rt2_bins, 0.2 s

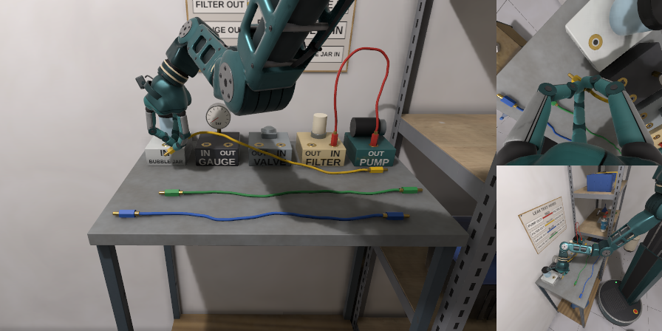R 613 -109 84, 17 -8 -98, -37 -93 1, 1, tips 0 0 147, 11 6 152, -12 7 152. Base. Camera -38 253 384, 66 -61 -45, -68 -73 0

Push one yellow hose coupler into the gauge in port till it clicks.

0 128 119 133 104 134 140 244 128 128 128 128 128 128 128 128 128 128 128 128
